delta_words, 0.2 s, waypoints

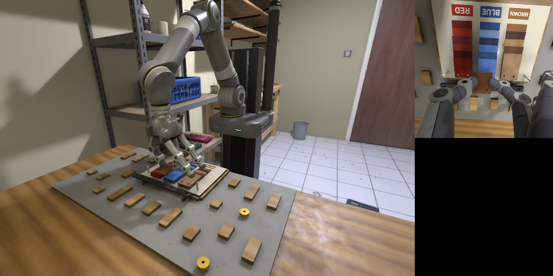R -145 312 601, 1 100 3, 85 1 -53, 23, tips 0 -25 176, 30 121 160, 0 21 178, -30 121 160. Base. Camera 408, -1 35 94, 100 3 0

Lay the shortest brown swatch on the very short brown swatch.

R right 46 down 2 near 12 tipaway 0 close 3t500501499i500500499m500499500r500500500 B500500500
